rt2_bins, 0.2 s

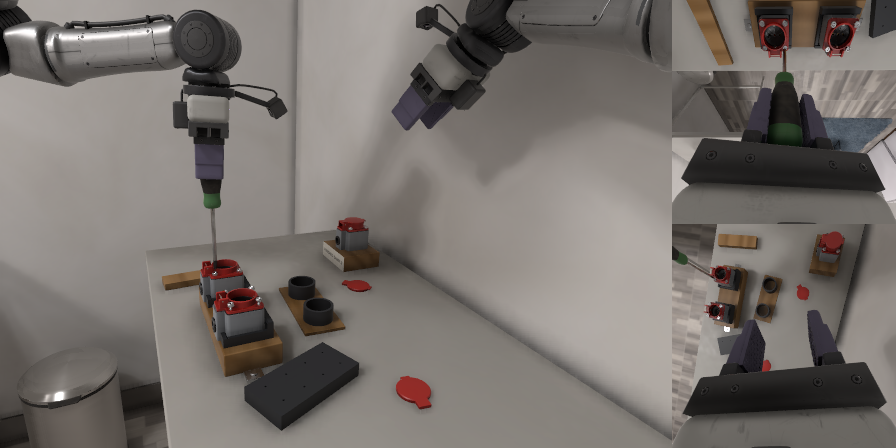R 294 -176 346, 29 60 -74, 91 -42 1, 50. L 171 104 257, -2 3 -100, -83 -56 0, 29. Base. Camera -353 -271 372, 91 30 -30, 33 -94 4

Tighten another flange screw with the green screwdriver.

0 128 128 128 128 128 128 120 128 127 128 128 129 220 255 128 128 128
